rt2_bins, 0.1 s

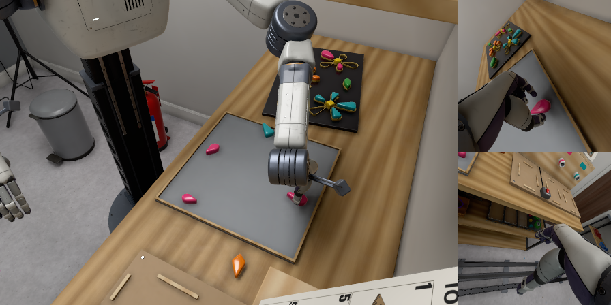R 190 -370 85, 0 0 -100, 100 0 0, 96, tips 15 -12 123, 21 106 124, 4 106 125, -13 107 122, -28 104 102. L 572 188 45, 0 0 -100, 43 -90 0, 24, tips 15 -20 124, 15 -74 125, 7 -43 74, -10 -40 66, -21 -39 59. Base. Camera 876 -247 724, -56 40 -73, 60 80 -2

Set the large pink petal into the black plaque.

0 128 128 128 128 128 128 0 128 128 128 128 128 128 128 128 128 128 128 128 128 128 128 128 128 125 128 128 128 211 128 128 128 128 128 128 128 128 128 128 128 128 128 128 128 128 128 128
